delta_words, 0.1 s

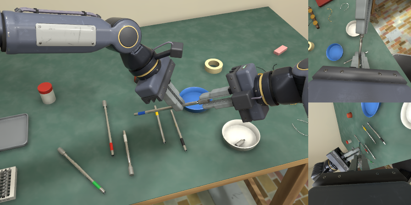R 111 483 494, -78 53 33, 38 82 -43, 11. L 47 516 518, 54 84 -4, -30 15 -94, 7. Camera 655, -1 70 71, 100 2 0

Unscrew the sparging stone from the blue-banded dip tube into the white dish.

R right 2 up 1 tipaway 0 open 15 L left 1 down 1 away 1 tipaway 0 close 7
